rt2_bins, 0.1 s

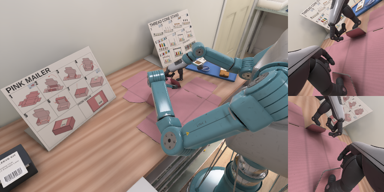R 530 -61 50, 8 7 -99, 70 71 10, 29, tips 16 16 107, 16 77 107, 6 44 74. L 529 83 51, 7 -7 -99, -70 70 -10, 26, tips 16 -19 107, 16 -76 108, 6 -43 70. Base. Camera 52 690 698, 51 -56 -65, -74 -68 0

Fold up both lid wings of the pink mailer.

0 139 120 136 128 128 128 178 128 128 128 128 128 128 128 128 128 139 136 136 128 128 128 177 128 128 128 128 128 128 128 128 128 128 128 128
